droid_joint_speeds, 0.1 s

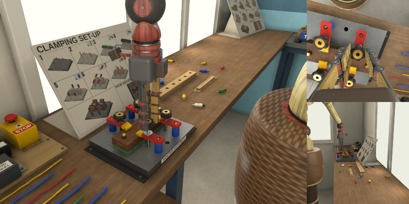R joints -35 -2 39 110 0 32 -167, 375 245 114, 0 0 -100, -38 92 0, 31. Torso joints 263. Base. Camera 7 630 460, 59 -65 -49, -75 -67 -1

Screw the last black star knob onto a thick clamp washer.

[0.00, 0.04, 0.03, -0.01, 0.00, -0.06, 0.00, 0.84, 0.000, 0.000, 0.000, 0.00]
